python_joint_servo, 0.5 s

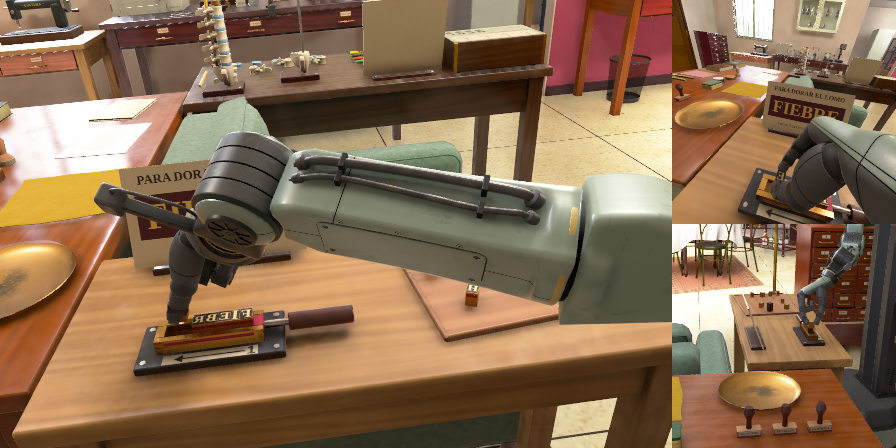R joints -59 21 75 -31 -61 86, 496 552 853, 10 46 -88, 98 -18 2, 5, tips 20 39 148, 21 72 150, 8 54 76, -13 52 67. Torso joints 696. Camera -24 452 1213, 86 -15 -49, -21 -98 -7
arm.servo_j([-1.035, 0.373, 1.304, -0.538, -1.065, 1.497])
arm.gripper.move(0.005)
arm.move_thumb(0.020, 0.039, 0.148)
arm.move_index(0.021, 0.072, 0.150)
arm.move_middle(0.008, 0.054, 0.076)
arm.move_ring(-0.013, 0.052, 0.067)
torso.move(0.696)

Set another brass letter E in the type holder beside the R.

arm.servo_j([-1.037, 0.362, 1.292, -0.565, -1.029, 1.510])
arm.gripper.move(0.000)
arm.move_thumb(0.022, 0.048, 0.146)
arm.move_index(0.022, 0.064, 0.148)
